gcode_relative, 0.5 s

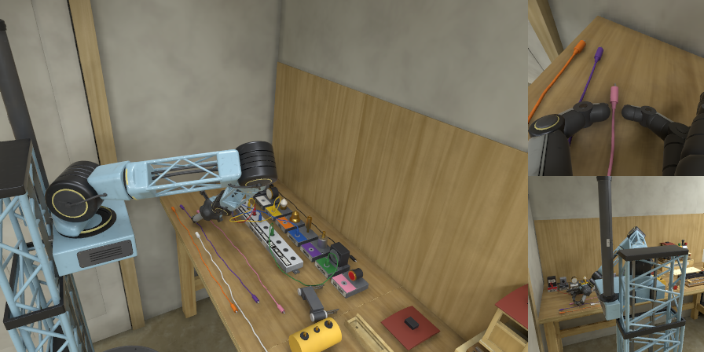R 524 358 15, -12 76 -63, 94 29 17, 16, tips 0 -21 158, 30 125 157, 0 18 160, -30 125 157. Base. Camera 112 -981 973, 42 77 -47, 89 -46 5

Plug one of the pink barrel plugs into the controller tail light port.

G91 G1 X-0.2 Y0.6 Z-5.1 A0.0 B0.0 C0.0 S15.7
